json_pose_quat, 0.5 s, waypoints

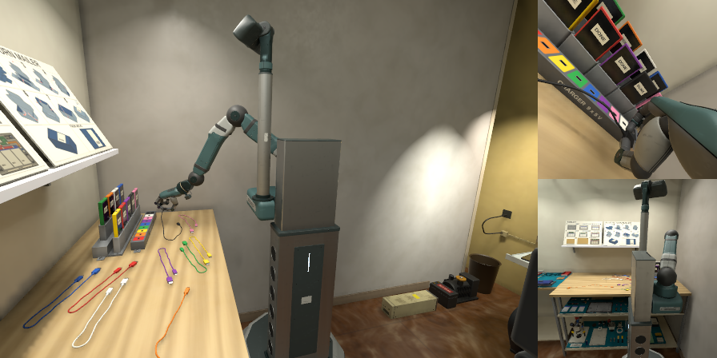R 290 580 69, 24 21 -95, 18 95 25, 4, tips 17 33 106, 18 60 107, 6 45 62. Base. Camera -1049 448 501, 94 -28 -20, -28 -96 3
{"arm": {"position": [0.290, 0.580, 0.069], "rotation": [0.110, 0.105, 0.981, 0.118], "gripper": 0.004, "thumb": [0.017, 0.033, 0.106], "index": [0.018, 0.060, 0.107], "middle": [0.006, 0.045, 0.062]}, "base": [0.000, 0.000, 0.000]}

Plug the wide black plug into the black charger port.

{"arm": {"position": [0.302, 0.586, 0.087], "rotation": [-0.051, 0.291, 0.930, 0.218], "gripper": 0.000, "thumb": [0.018, 0.039, 0.104], "index": [0.019, 0.054, 0.104]}, "base": [0.000, 0.000, -0.001]}
